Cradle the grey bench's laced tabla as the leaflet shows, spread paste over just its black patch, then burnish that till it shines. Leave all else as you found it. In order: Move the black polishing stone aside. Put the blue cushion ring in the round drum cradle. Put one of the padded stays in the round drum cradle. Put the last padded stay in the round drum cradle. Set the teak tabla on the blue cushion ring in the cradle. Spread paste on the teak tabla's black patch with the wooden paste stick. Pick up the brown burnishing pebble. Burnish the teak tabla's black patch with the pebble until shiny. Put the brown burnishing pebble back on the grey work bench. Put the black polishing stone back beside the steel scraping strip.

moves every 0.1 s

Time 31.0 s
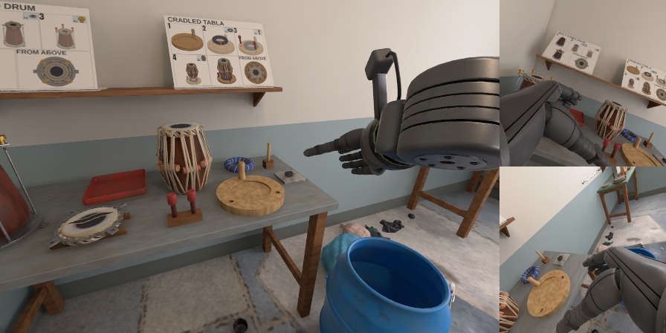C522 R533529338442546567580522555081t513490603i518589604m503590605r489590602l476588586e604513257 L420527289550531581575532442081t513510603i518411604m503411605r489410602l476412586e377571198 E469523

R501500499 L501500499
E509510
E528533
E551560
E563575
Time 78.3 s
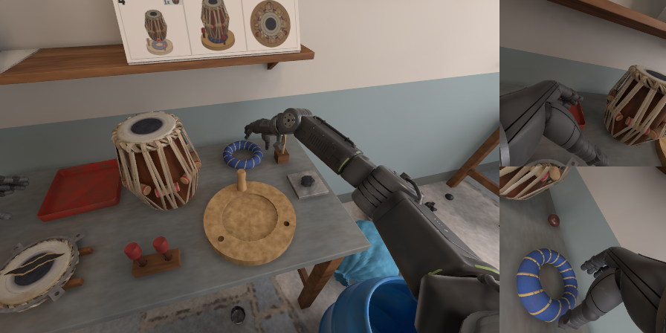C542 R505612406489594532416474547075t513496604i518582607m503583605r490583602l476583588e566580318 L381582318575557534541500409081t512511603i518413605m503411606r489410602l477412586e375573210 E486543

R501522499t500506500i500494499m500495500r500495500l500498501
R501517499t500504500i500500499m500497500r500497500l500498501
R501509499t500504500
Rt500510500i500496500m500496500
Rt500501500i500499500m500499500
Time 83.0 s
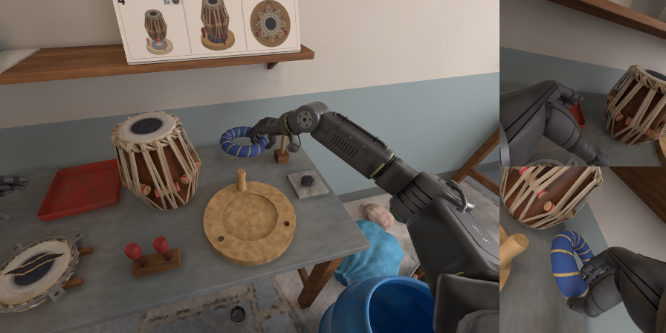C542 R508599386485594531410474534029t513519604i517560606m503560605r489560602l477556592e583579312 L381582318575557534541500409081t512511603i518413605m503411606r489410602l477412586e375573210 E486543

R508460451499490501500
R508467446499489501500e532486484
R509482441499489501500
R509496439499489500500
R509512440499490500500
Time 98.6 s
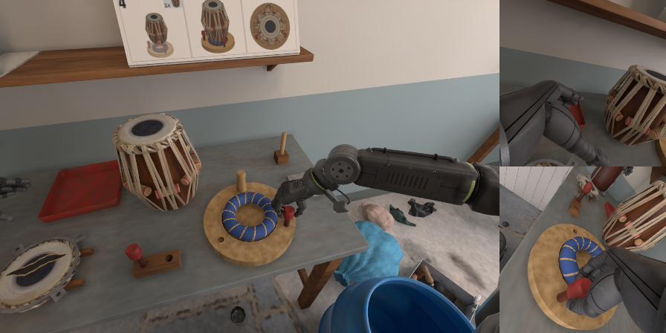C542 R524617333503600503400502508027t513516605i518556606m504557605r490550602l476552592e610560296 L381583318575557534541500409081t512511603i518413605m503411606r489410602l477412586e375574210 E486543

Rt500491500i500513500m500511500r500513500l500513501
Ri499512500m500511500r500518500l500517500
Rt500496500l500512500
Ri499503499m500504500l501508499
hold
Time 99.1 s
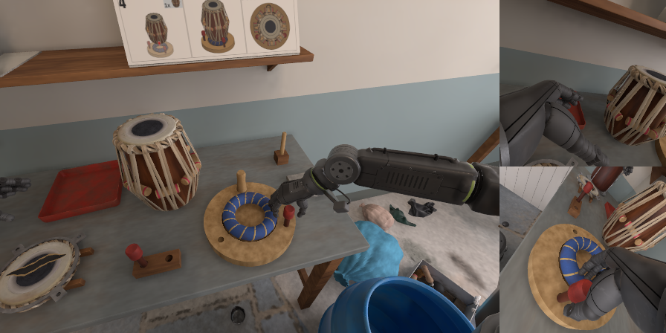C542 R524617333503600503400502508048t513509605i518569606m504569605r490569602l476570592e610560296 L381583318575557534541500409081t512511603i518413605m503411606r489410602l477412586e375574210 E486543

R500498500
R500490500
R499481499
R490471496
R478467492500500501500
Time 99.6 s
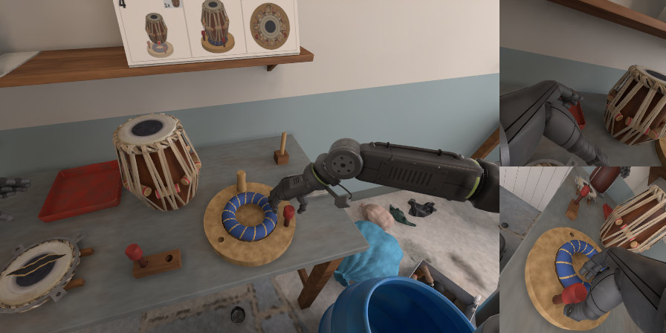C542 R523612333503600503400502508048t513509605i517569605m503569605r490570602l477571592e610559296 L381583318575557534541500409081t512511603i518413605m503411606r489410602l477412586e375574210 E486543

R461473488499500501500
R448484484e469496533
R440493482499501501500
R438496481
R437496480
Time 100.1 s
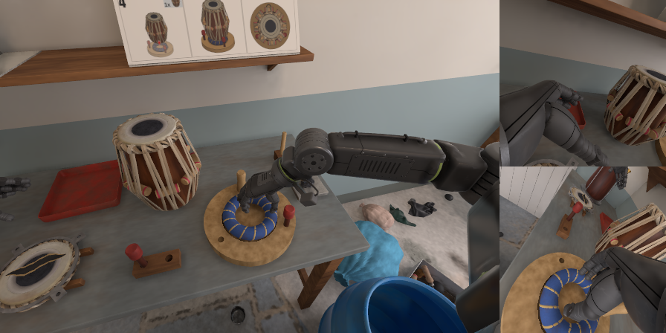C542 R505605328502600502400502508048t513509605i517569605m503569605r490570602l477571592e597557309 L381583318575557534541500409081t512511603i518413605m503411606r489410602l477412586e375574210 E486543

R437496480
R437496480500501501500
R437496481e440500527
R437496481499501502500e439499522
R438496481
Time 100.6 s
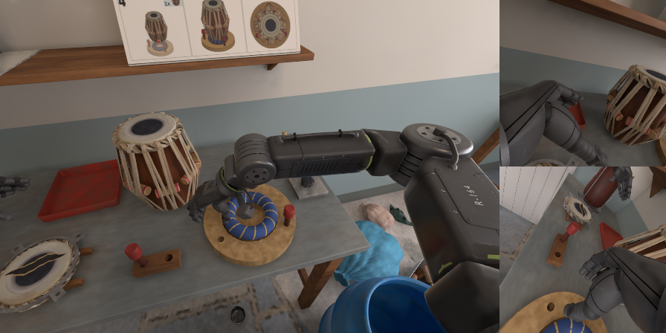C542 R475603319502600501400502510048t513509605i517569605m504569605r490570602l477571592e572557322 L381582318575557534541500409081t512511603i518413605m503411606r489410602l477412586e375573210 E486543

R438496480
R438496480500501502500
R437496481
R438497481500501502500
R441500482e439501494
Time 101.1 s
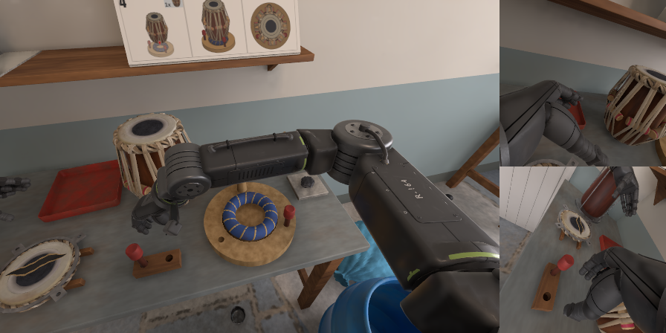C542 R448602311501600500401501510048t513509605i517569605m504569605r490570602l477571592e544558325 L381583318575557534541500409081t512511603i518413605m503411606r489410602l477412586e375574210 E486543

R447505483500501502500e446503491
R464511489
R482516494
R496514498
hold
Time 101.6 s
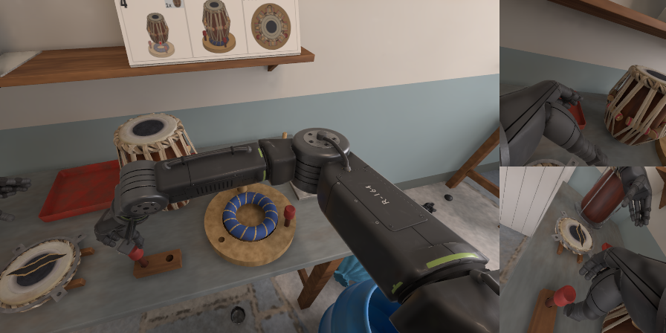C542 R433607306500600500401500511048t513509605i517569605m503570605r490570602l477571592e530561322 L382583318575557534541500409081t512511603i518413605m503411606r489410602l477412586e375574210 E486543

hold
hold
hold
R501504500
R501510500
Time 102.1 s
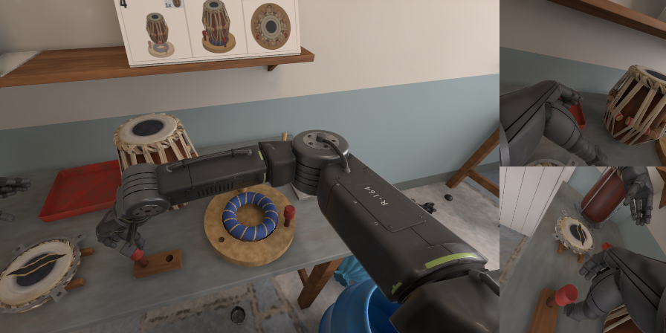C542 R433608306499600500401500511048t513509605i517569605m504570605r490570602l477571592e530562322 L382583318575557534541500409081t512511603i518413605m503411606r489410602l477412586e375574210 E486543

R501517499500500499500
R501520499
R501519499
R501515499
R501509499
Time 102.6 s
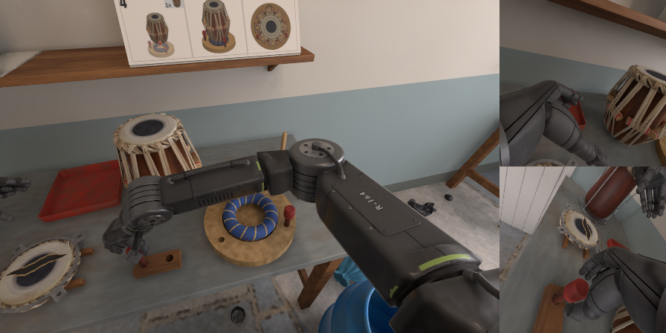C542 R433615306501600500401501511048t513509605i517569605m503570605r490570602l477571592e529566321 L382583318575557534541500409081t512511603i518413605m503411606r489410602l477412586e375574210 E486543

hold
hold
Rt500504500i500497500m500497500r500497500l500498500
Rt500506500i500495500m500495500r500495500l500495500
Rm500495500
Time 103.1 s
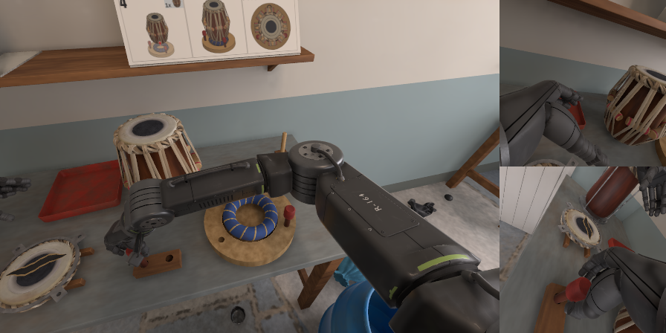C542 R433616306500600500401501511041t513512605i517566605m504566605r490566602l477568592e529567321 L382583318575557534541500409081t512511603i518413605m503411606r489410602l477412586e375574210 E486543

Rt500505500i500495500m500495500r500495500l500496500
Rt500504500i500495500m500495500r500495500l500496500
Rt500504500m500495500r500495500l500496500
Rt500504500i500496500m500495500r500495500l500496500
Rt500505500i500496500m500495500r500495500l500496500
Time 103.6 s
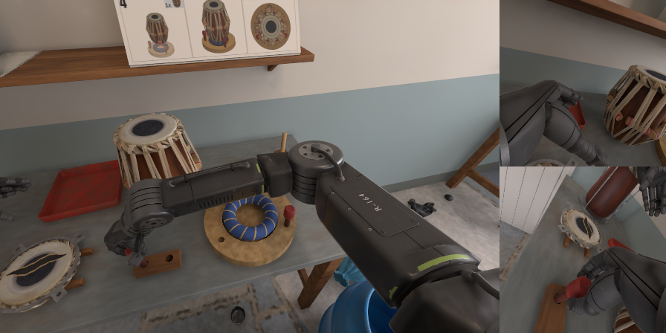C542 R433616306500600500401501511029t513518605i517560605m504559605r490559602l477562592e529567321 L382583318575557534541500409081t512511603i518413605m503411606r489410602l477412586e375574210 E486543

Rt500505500i500496500m500495500r500495500l500495500
Rt499505500i500496500m500495500r500495500l500495500
Rt499500500i500501500m500497500r500495500l500495500
Rt500506499i500499500m500499500l500495500
Rt501511497i500497499m500499499
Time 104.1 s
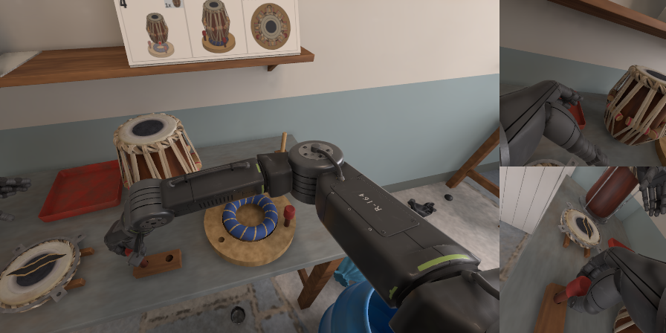C542 R433616306500600500401500511025t513520605i517558605m503556606r490553602l477556592e529567321 L382583318575557534541500409081t512511603i518413605m503411606r489410602l477412586e375574210 E486543

Rt501515496i500494499m500498498
Rt501512497m500496498
Rt501511497i500492498m500494498r500499500l500499500
hold
hold
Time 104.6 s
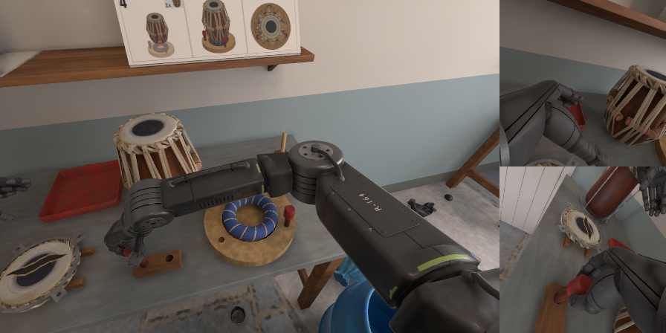C542 R433616306500600500401501511023t513522604i518558605m503556605r490552602l477553592e529567321 L382583318575557534541500409081t512511603i518413605m503411606r489410602l477412586e375574210 E486543

R501493499
R501485499
R502475500
R505469501
R520470507e519481507
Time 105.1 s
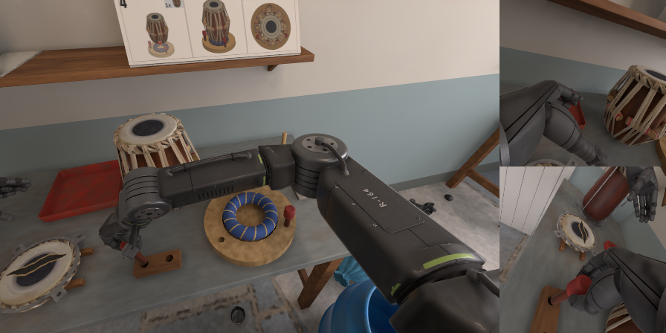C542 R434608306500600500401500511022t513522604i518558605m503556605r490551602l477553592e530563322 L382583318575557534541500409081t512511603i518413605m503411606r489410602l477412586e375574210 E486543

R536475513e535484509
R550483518e549489509
R556488521500500500500e555494506
R558492522e560495503
R558493522500500500500e559495498
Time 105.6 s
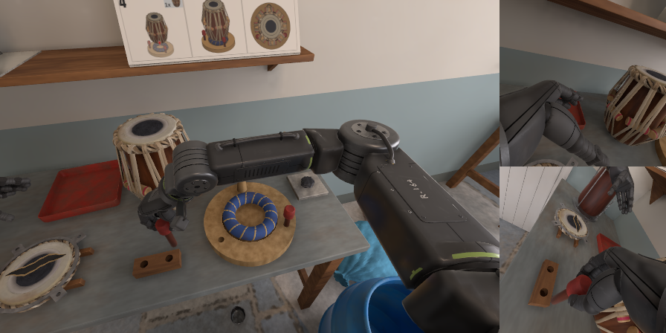C542 R455601315500600500401499512022t513522604i518558605m503556605r490551602l477553592e549558325 L381583318575557534541500409081t512511603i518413605m503411606r489410602l477412586e375573210 E486543

R558493522
R557494521
R552501519
R544507515
R528513510
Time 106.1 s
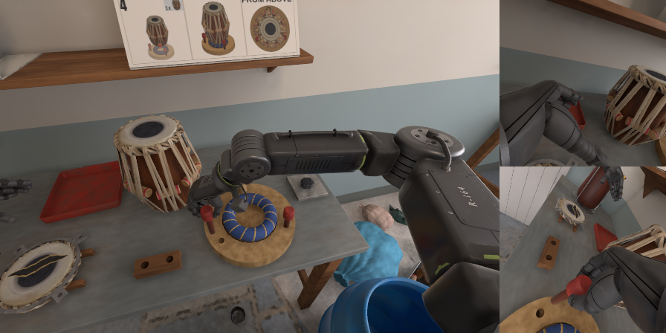C542 R476603323499600500401499512022t513522604i518558605m503556605r490551602l477553592e573559321 L381584318575557534541500409081t512511603i518413605m503411606r489410602l477412586e375575210 E486543

R514516505
R505513501
hold
hold
hold
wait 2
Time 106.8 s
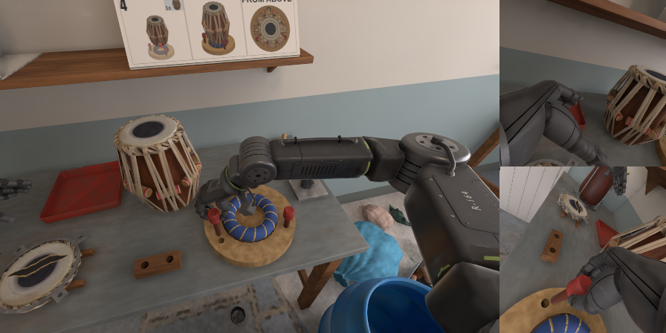C542 R478607324500600500401500511022t513522604i518558605m503556605r490551602l477553592e576561320 L381584318575557534541500409081t512511603i518413605m503411606r489410602l477412586e375575210 E486543

hold
R502501499499500501500
R504502498498500502500
R506503498498500502500
R506503497498500502500t500512497
R506504498498500502500
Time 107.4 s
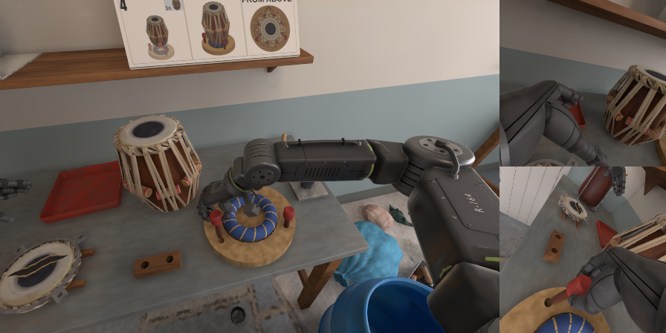C542 R479608324498600498401498511022t513522604i518558605m503556605r490551602l477553592e578563319 L381584318575557534541500409081t512511603i518413605m503411606r489410602l477412586e375575210 E486543

R504505498498500502500
R503505498
R502506499
R502506499
R501506499
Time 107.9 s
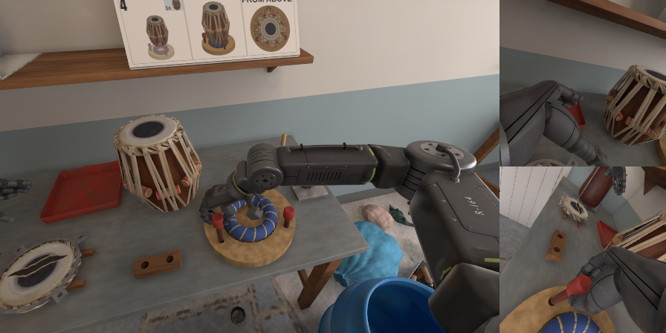C542 R480610323496600496401497512022t513522604i518558605m503556605r490551602l477553592e579564318 L381584318575557534541500409081t512511603i518413605m503411606r489410602l477412586e375575210 E486543

R501506499
R501506499
R501506500
R501506500
R501506499
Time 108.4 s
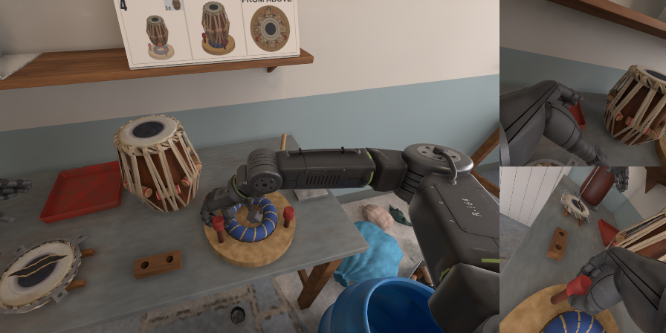C542 R480614323496600496401497512022t513522604i518558605m503556605r490551602l477553592e579566318 L381584318575557534541500409081t512511603i518413605m503411606r489410602l477412586e375575210 E486543

R501506499
R501506499
R501506499
R501506499
R501506499
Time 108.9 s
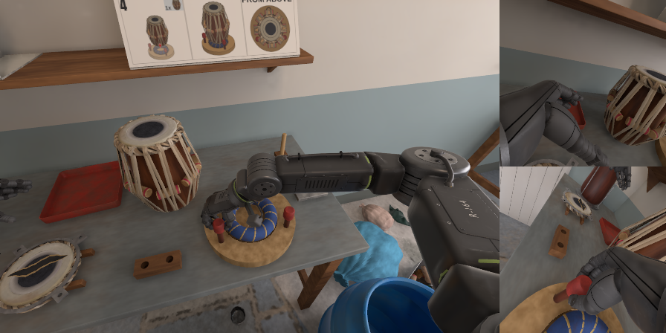C542 R480616323496600496401497512022t513522604i518558605m503556605r490551602l477553592e579567318 L381584318575557534541500409081t512511603i518413605m503411606r489410602l477412586e375575210 E486543

R501506499
R501505499
R501503500
hold
hold
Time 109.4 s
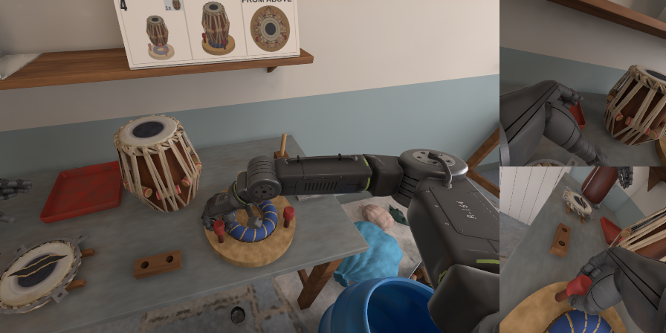C542 R480618323496600496401497511022t513522604i518558605m503556605r490551602l477553592e579568318 L381584318575557534541500409081t512511603i518413605m503411606r489410602l477412586e375575210 E486543

R501500499
hold
Rt500509498i499494499m501496499
Rt500503500i500498500m500499500
Rt500499500i500501500m500501500r500501500l500501500
Rt500499500i500501500m500501500r500502500l500502500
Rt500498500i500502500m500502500r500503500l500503500
Rt500498500i500503500m500503500r500503500l500503500
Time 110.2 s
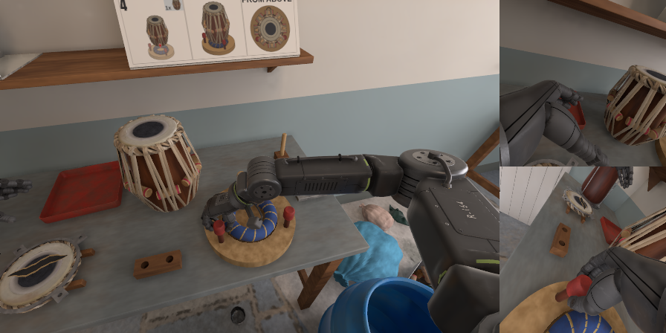C542 R480618323496600496401497512027t513520605i518560605m503558606r490553602l477555592e579568318 L381584318575557534541500409081t512511603i518413605m503411606r489410602l477412586e375575210 E486543

Rt500494500i500506500m500506500r500507500l500507500
Rt500489500i500511500m500511500r500512500l500514500
Ri500508500l500513500
Rt500494500r500511500
Rl500505500
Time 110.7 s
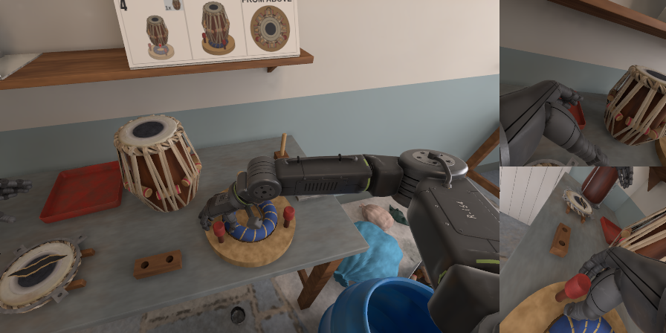C542 R480618323496600496401497512048t513509605i518570605m503569606r490567602l477570592e579568318 L381584318575557534541500409081t512511603i518413605m503411606r489410602l477412586e375575210 E486543

hold
R501498500
R501491499 L502501501
R501482500t500498500i500502500m500503500r500502500l500502500 L504503503
R503471505498502501500t500492500i500508500m500508500r500508500l501504499 L506505505
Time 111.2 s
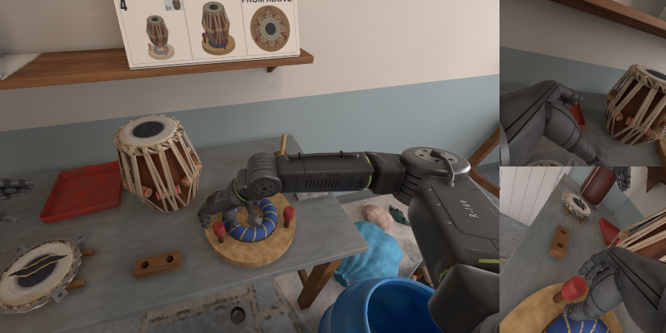C542 R480616323496600496401497512049t513509605i518570605m503570606r490570602l477573592e579567318 L382585318575557534541500409081t512511603i518413605m503411606r489410602l477412586e375575210 E486543

R505465512496504502500t500487500i500512500m500513500r500513500l501509497 L507507507500499500500
R508469523493507504500t500483499i500515500m500517500r500516500l500511495 L509510510
R511477532490511507500t500487498r500510500 L510512513
R514484539487514508500m500508499r500506500e511498495 L512515516500498500500
R515488543486515509500i500503499r500504500l499505497e510501495 L512516518
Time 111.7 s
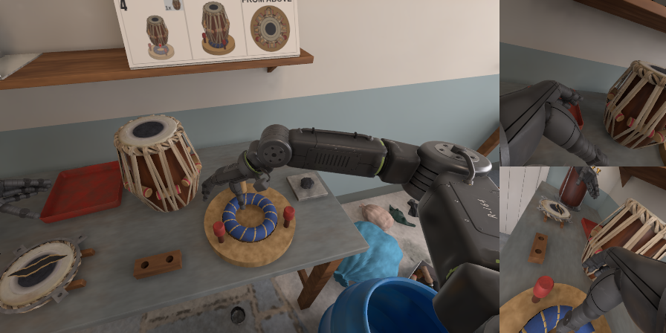C542 R483604333489598486403492524081t513490603i518587605m503589606r490587602l477583588e583564317 L385590323574557534542500409081t512511603i518413605m503411606r489410602l477412586e375577214 E486543

R514489544486515509500l499505497e507503496 L513517518500498500500
R513491543486515509500e504505497 L513517518
R510493542486515509500 L514517518500498501500
R506496541487516509500 L514518519
R500499540487516509500 L514518519501498500500
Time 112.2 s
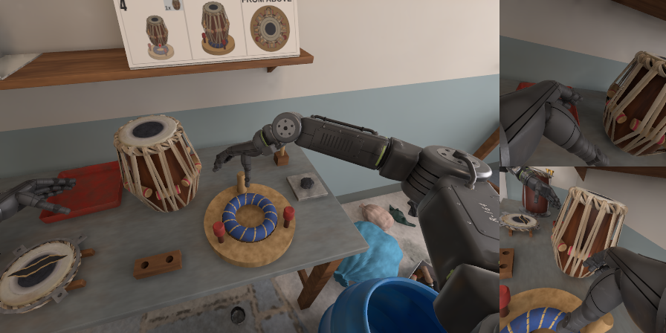C542 R486600353469590468414488549081t513490603i518589604m503590605r489590602l477585587e584566316 L391598333573558536545500410081t512511603i518413605m503411606r489410602l477412586e377583221 E486543

R496503539487516509500 L514518519501498500500
R491507537487515509500 L513518518
R488510535487515509500 L513518518500498500500
R483514533487515509500 L513517518500498500500
R479516533486516509500 L513516518500498500500
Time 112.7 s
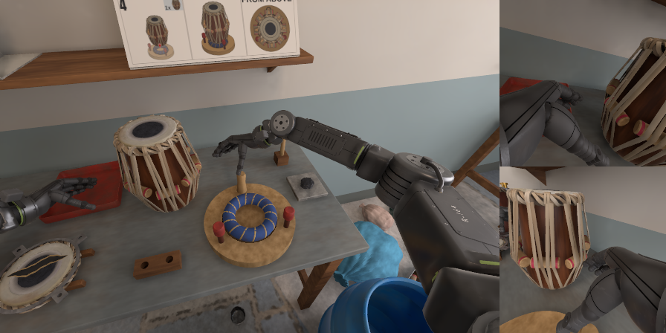C542 R482603367452578460427489567081t513490603i518589604m503590605r489590602l477585587e575572318 L396606340573557538546500411081t512511603i518413605m503411606r489410602l477412586e381590228 E486543

R476519532486516509500 L512515516500498501500
R475520531487516508500 L511514514
R475520529487515508500 L509511512
R476518527488514508500 L508509510500499500500
R480515521491512506500 L505506507
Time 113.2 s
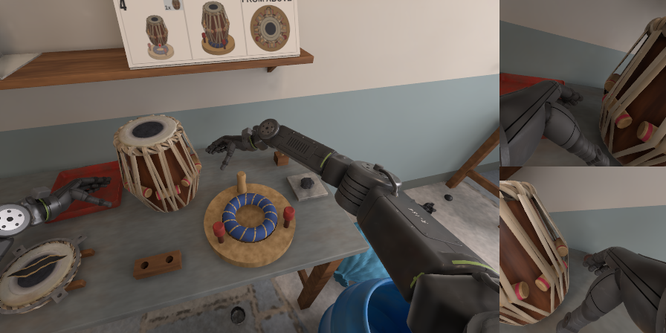C542 R471611381434562458444497583081t513490603i518589604m503590605r489590602l477586587e557578320 L400612347572558539548500412081t512511603i518413605m503411606r489410602l477412586e384594234 E486543

R485510514494509504500 L504505505500499500500
R492506507497505502500 L503502502
hold
hold
hold
hold
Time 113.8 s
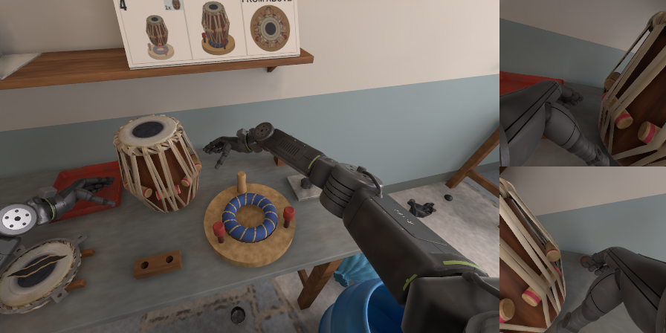C542 R467613385428557460451500587081t513490603i518589604m503590605r489590602l476586587e549580320 L401613348571558540549500413081t512511603i518413605m503411606r489410602l477412586e385595235 E486543

hold
hold
R501499498 L501498499
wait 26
R496503495 L507504501
R490508492e494502499 L512509505
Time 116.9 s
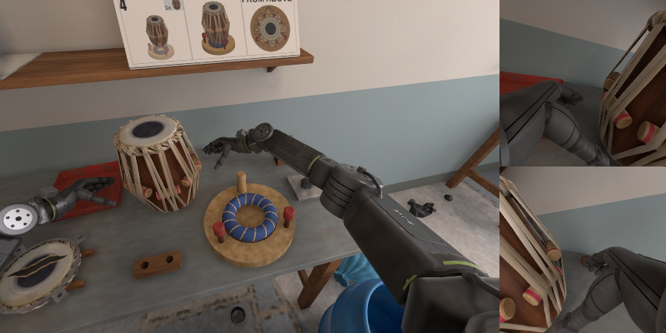C542 R466614385429557460451500587081t513490603i518589604m503590605r489590602l476587586e550580320 L402614348571558540549500413081t512511603i518413605m503411606r489410602l477412586e385595235 E486543

R482515488 L520516509
R477519486 L524520512501500500500
R476520486 L525521513
R479517486 L523519512
R483512488 L520513509
